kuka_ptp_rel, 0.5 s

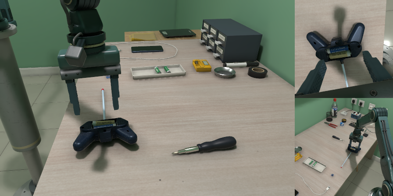R joints 44 51 87 3 39 36, 386 -388 836, 1 -7 -100, -99 -15 0, 70. Camera 457 -807 1096, 8 86 -51, 100 -9 -1

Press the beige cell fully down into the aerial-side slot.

PTP_REL {A1 -5.84, A2 7.29, A3 -11.14, A4 11.93, A5 10.41, A6 -2.02}
GRIP(97.1)
